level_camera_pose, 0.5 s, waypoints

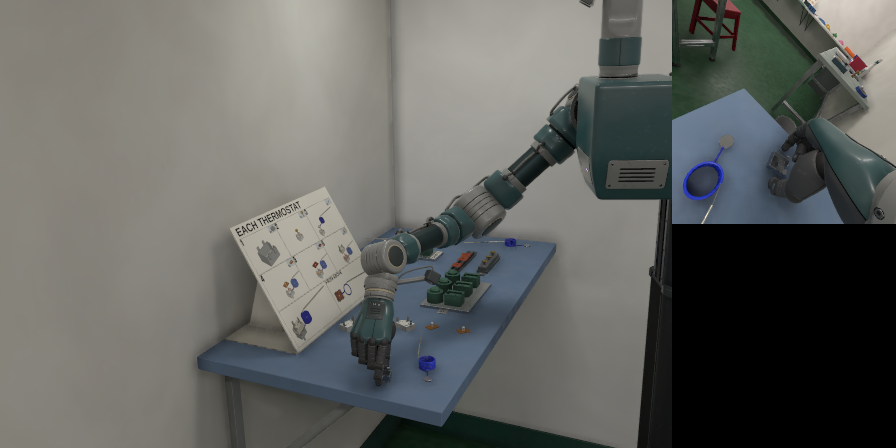R 60 625 1170, -1 100 0, -27 0 -96, 27, tips 15 17 124, 15 76 125, 6 43 75, -10 40 66, -21 39 59. Base. Camera 642, -1 27 96, 100 5 0
R515656542499600500473500404027t500500500i500500500m500500500r500500500l500500500 B500500500

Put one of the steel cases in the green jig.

R515657543498600500472500404027t499501500i500499500l499500500 B499500500
